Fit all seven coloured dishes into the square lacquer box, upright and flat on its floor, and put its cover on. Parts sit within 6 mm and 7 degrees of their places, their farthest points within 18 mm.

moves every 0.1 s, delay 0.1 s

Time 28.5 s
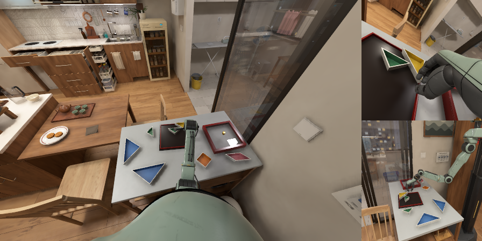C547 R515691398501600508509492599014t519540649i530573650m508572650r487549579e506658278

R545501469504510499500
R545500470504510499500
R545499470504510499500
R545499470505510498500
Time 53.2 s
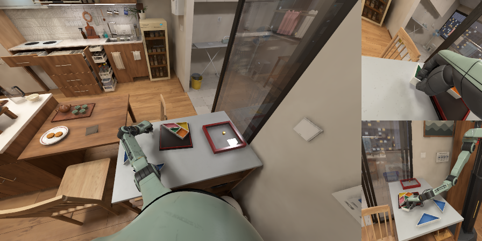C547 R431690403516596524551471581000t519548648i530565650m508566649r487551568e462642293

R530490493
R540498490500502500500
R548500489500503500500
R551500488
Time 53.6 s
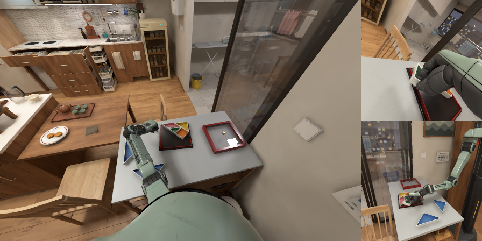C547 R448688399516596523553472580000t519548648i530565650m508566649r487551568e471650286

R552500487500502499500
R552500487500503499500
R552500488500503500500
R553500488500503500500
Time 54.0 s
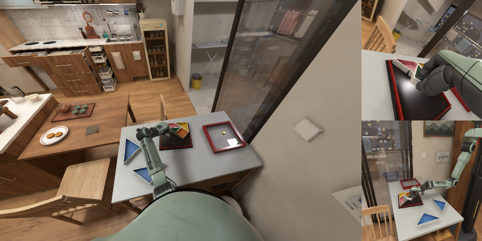C547 R471688394516596523556472578000t519548648i530565650m508566649r487551568e483657277

R552500488500503499500
R552499487
R552499487500502499500
R547500489500503499500
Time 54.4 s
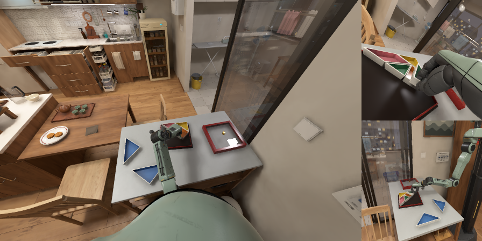C547 R494687388517596522558472577000t519548648i530565650m508566649r487551568e492661269

R538502491
R528503493500502500500
R517505496
R509504498
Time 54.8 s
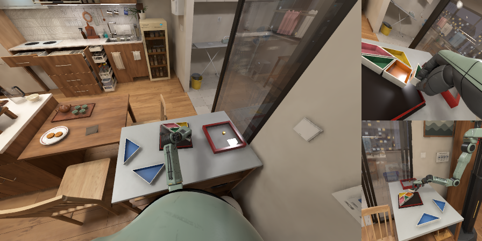C547 R507689385517596522560472575000t519548648i530565650m508566649r487551568e496663265

hold
hold
R500500500500500499500
R500500500
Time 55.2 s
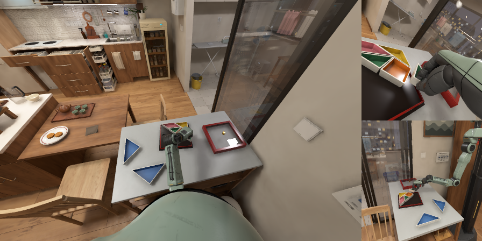C547 R508690385518596522560472575000t519548648i530565650m508566649r487551568e496663264

hold
R499501499500501500500
R498505498500502501500
R498510498500502501500
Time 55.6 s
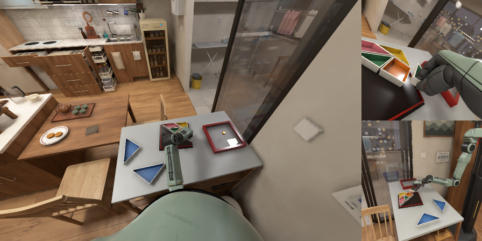C547 R508690385518596521561472574000t519548648i530565650m508566649r487551568e496663264

R499513499
R499514500
R499514501
R500513501
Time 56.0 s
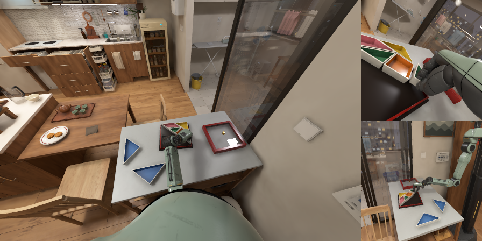C547 R507697385518596521562472574000t519548648i530565650m508566649r487551568e496663264

R501510501
R502507501t501510497i499494498m500495498
R502504501t500499500i500499500m500499500
Ri500501500m500501500
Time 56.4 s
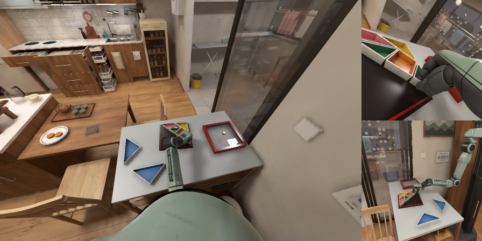C547 R508700385518596521562472574000t519547649i531565650m508566650r487551568e496663264

hold
R500500500t500501500i500501500m500501500
Rt500500499i500501500m500501500
Rt500496499i500506499m500505499r500500501
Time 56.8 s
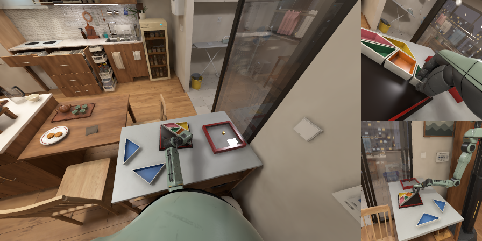C547 R508700385518596521562472574003t519545649i531567650m508568650r487551568e496663264

Rt500493500m500506500r500498505
Ri500505500r500499506
Rt500497500m500501500r500499506
R500497500r500499506
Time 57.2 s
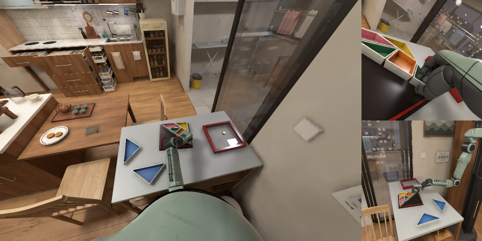C547 R508700385518596521562472574015t519539649i530573650m508573650r487550574e496663264

R500493500r500498505
R500486500r500499504
R500478500
R497478500500500501500
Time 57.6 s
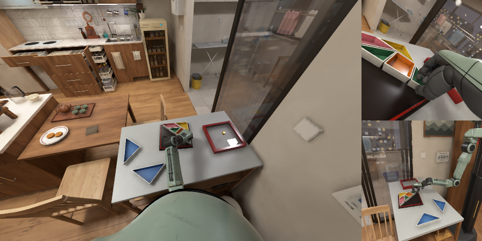C547 R508694385518596521562472573015t519539648i530573650m508573649r487548579e496663264

R492489499499500501500
R482497499497499502500
R471500500495499504500
R461499500494498505500
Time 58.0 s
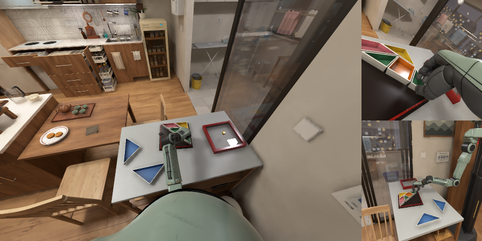C547 R500691385514597518562477575015t519539648i530573650m508573649r487548580e494662267

R453500499493498505500
R449502498493498506500
R449505498492498506500
R449505499492497507500
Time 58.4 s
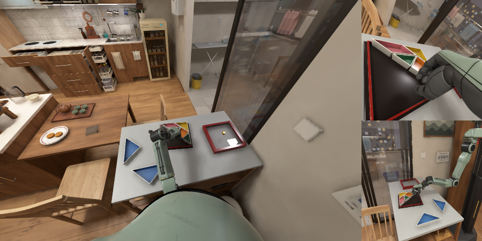C547 R478693383506600507561490579015t519539648i530573650m508573649r487548580e488659274

R449503499492497507500
R449501498492498506500
R449500498492498506500
R449500499492497506500
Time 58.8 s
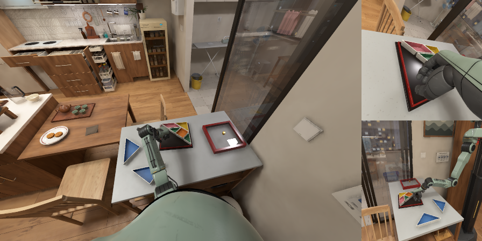C547 R455694382497600496559505581015t519539648i530573650m508573649r487548580e479654282

R450500499492497506500
R450500499492498506500
R449499499492498506500
R449499499492498506500
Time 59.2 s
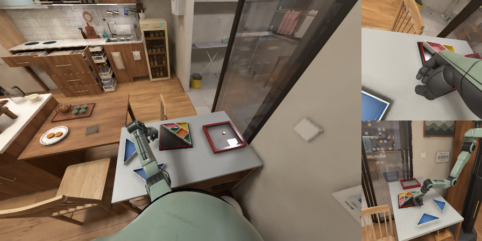C547 R432694381489598483555520581015t519539648i530573650m508573649r487548580e469646291

R449500499492498506500
R454500498493498506500
R463499499494498505500
R473499499496498504500
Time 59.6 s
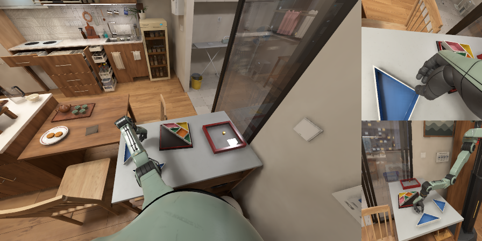C547 R412694380483594472550533580015t519539648i530573650m508573649r487548580e459636299

R483499500497499502500
R492500500
R497499500500500501500
hold
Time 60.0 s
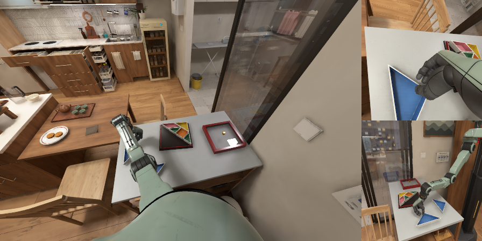C547 R407693380481593469549536579015t519539648i530573650m508573649r487548580e456633301

hold
hold
R501506500
R502511500
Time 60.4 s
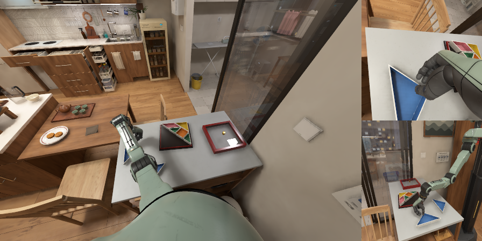C547 R407694380481593469549536580015t519539648i530573650m508573649r487548580e457633301

R502516500
R501517500
R500514500
R500510500i500498500m500499500
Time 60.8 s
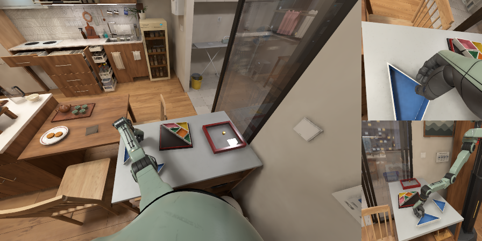C547 R408701380481593469549536579015t519539648i530573650m508573649r487548580e457633301

R500506500t500504500i500495500m500496500
R500503500i500495500
R500501500i500494500m500496501
Ri500494500m500496501
